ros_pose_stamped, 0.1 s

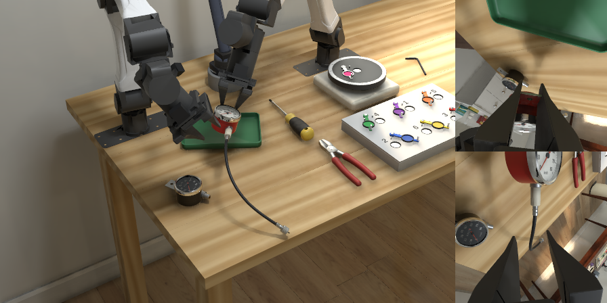R 362 -257 159, 35 49 -80, 25 78 58, 40. L 265 -157 109, 24 -51 -83, 61 74 -28, 23. Camera 1326 -774 924, -69 40 -60, 52 85 -3
right_pose: {position: {x: 0.3618, y: -0.2570, z: 0.1592}, orientation: {x: 0.173, y: 0.933, z: 0.286, w: 0.135}}
right_gripper: {position: 0.0399}
left_pose: {position: {x: 0.2653, y: -0.1568, z: 0.1088}, orientation: {x: 0.287, y: 0.912, z: -0.216, w: 0.200}}
left_gripper: {position: 0.0233}

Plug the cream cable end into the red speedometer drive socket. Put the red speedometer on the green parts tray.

right_pose: {position: {x: 0.3598, y: -0.2654, z: 0.1641}, orientation: {x: 0.173, y: 0.933, z: 0.286, w: 0.135}}
left_pose: {position: {x: 0.2504, y: -0.1411, z: 0.1244}, orientation: {x: 0.382, y: 0.878, z: -0.211, w: 0.198}}
left_gripper: {position: 0.0133}
